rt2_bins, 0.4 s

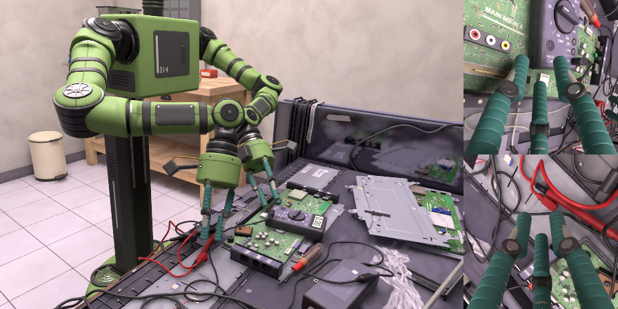R 534 -350 76, 19 -49 -85, -88 30 -37, 21. L 558 -134 68, 65 -44 -62, 51 -35 79, 28. Camera 847 -776 419, -51 80 -33, 84 55 4

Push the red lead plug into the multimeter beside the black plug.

0 127 118 118 128 128 128 202 132 124 122 128 128 128 185
